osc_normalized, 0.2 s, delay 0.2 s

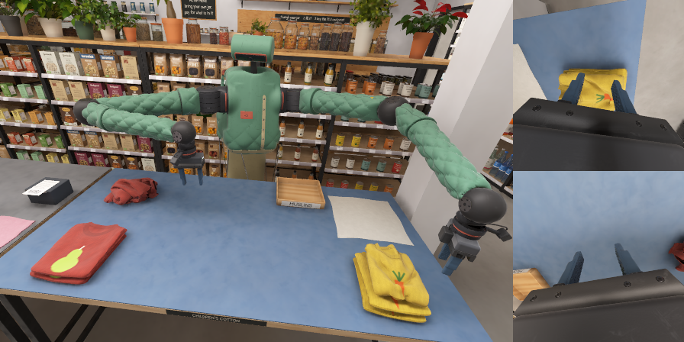R 561 -312 182, 2 7 -100, -21 -98 -8, 58. L 1038 430 162, 0 0 -100, 82 -57 0, 50. Base. Camera 1421 -214 711, -86 16 -49, 16 99 5

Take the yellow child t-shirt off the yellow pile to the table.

[0.048, 0.201, -0.004, 0.064, -0.007, -0.146, 0.00, -0.031, -0.003, -0.003, 0.001, 0.000, -0.229, 0.15, 0.000, 0.000, 0.000]
